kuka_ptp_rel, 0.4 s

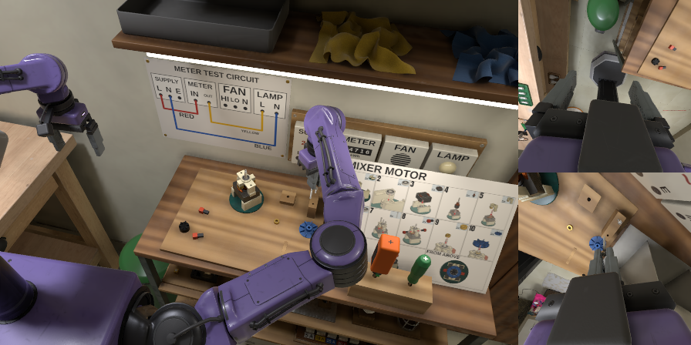R joints 117 61 62 76 -42 -108 8, 555 -449 167, 0 0 -100, 62 -78 0, 8. L joints 158 20 37 99 -3 -91 66, 465 135 294, 0 0 -100, 0 -100 0, 94. Torso joints 745. Base. Camera -128 -403 947, 66 10 -74, 16 -99 0

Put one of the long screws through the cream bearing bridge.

R: PTP_REL {A1 3.40, A2 -6.35, A3 -0.57, A4 6.06, A5 4.20, A6 0.12, A7 10.08}
R: GRIP(0.0)
